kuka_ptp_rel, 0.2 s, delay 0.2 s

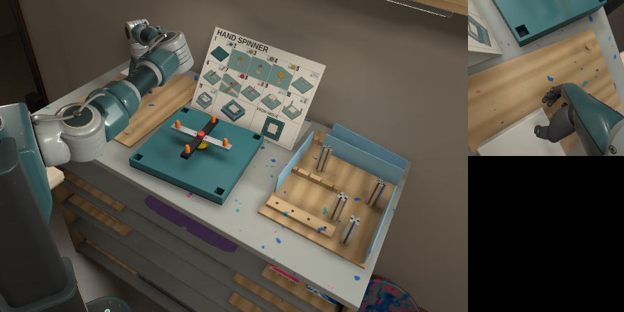R joints 103 57 -121 65 105 -74 -145, 597 -472 906, 53 -31 -79, -68 40 -62, 50, tips 15 15 125, 24 79 126, 6 79 126, -10 41 66, -21 40 59. Torso joints 670. Base. Camera -609 -135 1708, 62 -39 -68, -45 -89 9

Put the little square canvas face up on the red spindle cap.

PTP_REL {A1 -1.83, A2 -1.81, A3 0.72, A4 -3.89, A5 0.98, A6 0.15, A7 -2.00}
GRIP(49.7)
